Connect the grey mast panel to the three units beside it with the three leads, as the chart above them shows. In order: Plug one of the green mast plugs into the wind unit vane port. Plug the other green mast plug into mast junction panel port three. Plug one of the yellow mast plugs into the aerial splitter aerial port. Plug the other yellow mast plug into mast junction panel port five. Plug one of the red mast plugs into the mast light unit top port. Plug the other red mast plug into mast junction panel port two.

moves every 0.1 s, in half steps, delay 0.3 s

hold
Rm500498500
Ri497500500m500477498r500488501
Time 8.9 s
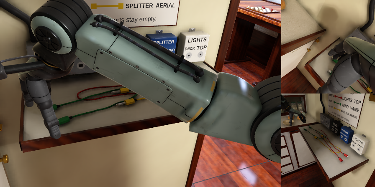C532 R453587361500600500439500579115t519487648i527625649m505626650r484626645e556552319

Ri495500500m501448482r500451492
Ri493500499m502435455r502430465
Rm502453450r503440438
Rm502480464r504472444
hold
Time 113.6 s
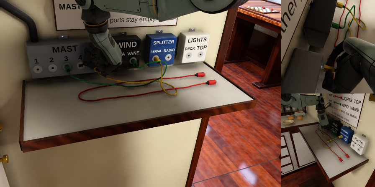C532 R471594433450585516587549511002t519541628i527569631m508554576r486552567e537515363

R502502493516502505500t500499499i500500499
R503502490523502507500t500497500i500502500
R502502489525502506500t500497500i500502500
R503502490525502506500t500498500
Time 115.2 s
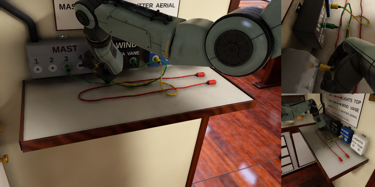C532 R471594432445575537583551521004t522539629i524573631m508552589r487548583e546535349

Rt501510495i502490494m500500498r500500497
Rt502518491i503483490m500500496r500500496
Rt503522489i504480488
Rm500500496r500500496
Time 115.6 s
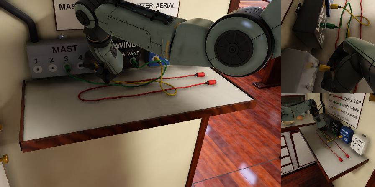C532 R471594432445575537583551521003t522540628i524571630m508552589r487548580e546535349

Rt503521489m500500496r500500497
Rm500500496r500500497
Rm500500496r500500497
hold
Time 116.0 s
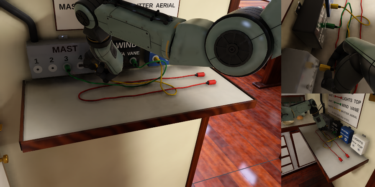C532 R471594432445575537583551521001t522542628i525570630m508553584r487549575e546535349

R499498503i503480488m500500496r500501497
R498500507
R496500512m500501497r500501497
R494498515
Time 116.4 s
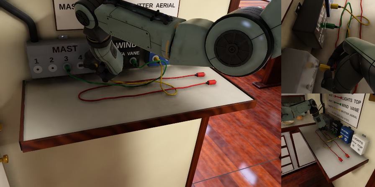C532 R471595432445575537583551521000t522542628i525570630m508553578r487549571e546535349

R493498517r500501497
R492498520
R491498522
R491498522
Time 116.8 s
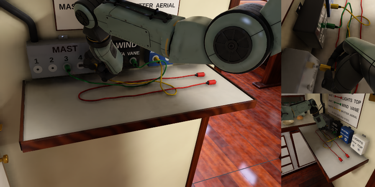C532 R471594432445575537584551521001t521542628i525570630m508554576r487550569e545534350

R491498522
R492498520
R494498519
R494498519
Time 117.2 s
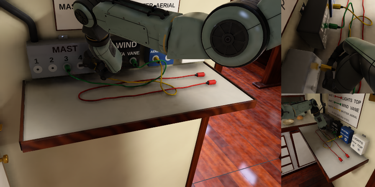C532 R470594435445575537584551521001t520542628i525570630m508554576r487551568e544531352

R493498522
R493498522
R493498522
hold
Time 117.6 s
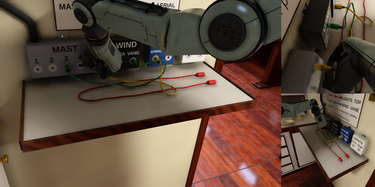C532 R470594435445575537584551521000t519542627i525570630m508554576r487551568e543530353

hold
R495498516
R496498512
R498498507
R500500500
R501500497
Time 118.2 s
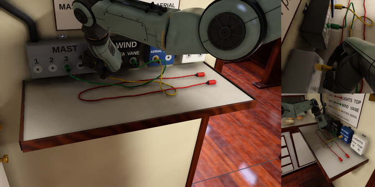C532 R470594435445575537584551521000t519542627i525570630m508554576r487551568e543530353

R503500495
hold
hold
R499500498i503480488r500501500
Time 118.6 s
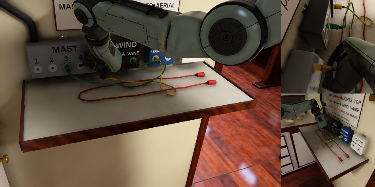C532 R470594435445575537583551521001t520542628i525570630m508554576r487551568e544532352

R500500500t504514493i502486492m500500502r500500502
R499500498t503502498i500498497m500499508r500499506
R503498497t502494502i498507500m500499511r500496509
R504496494t502492502i498508500m500500507r500497509
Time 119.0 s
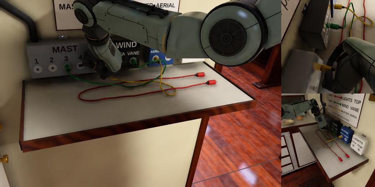C532 R470594435445575537583551521001t520542628i525570630m508554576r487551568e544532352

R509494489t501492502i498508501m500500506r500499506
R513488483t500496499i499503500r500501503
R522484478501496497500t500500499i499500500
R530478475499490492500r500500501
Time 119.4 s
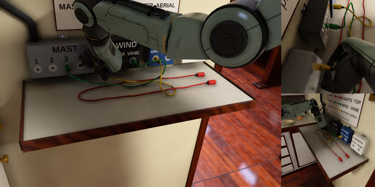C532 R470594434445575537583551521010t522536629i524577630m508553586r487548577e545534350

R536476475500486487500t500501500
R543474483500480481500
R547476490499476477500
R549480500498472475500
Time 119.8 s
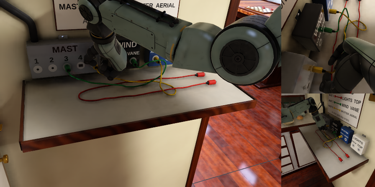C532 R476590429446577534584548525012t522534629i523578631m508552589r487548580e551540346

R551488506498472475500
R548490511498472475500
R549494513498472475500
R547496514500472475500
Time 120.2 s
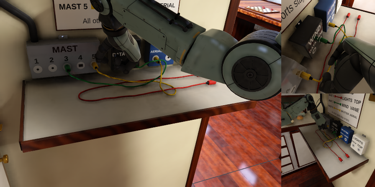C532 R487585426454586524584534542012t522535629i523578631m508552589r487548580e555544345

R549494513500472475500
R549494513500472475500
R547496514500472475500
R547496514498472475500
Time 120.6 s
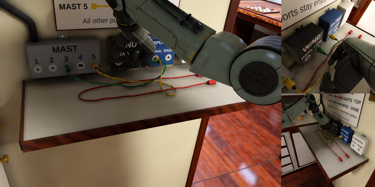C532 R500584429469594513577517562012t522535629i523578631m508552589r487548580e560546345

R546496512498472475500
R548496511500472475500
R548496511501472477500
R546494512501472477500
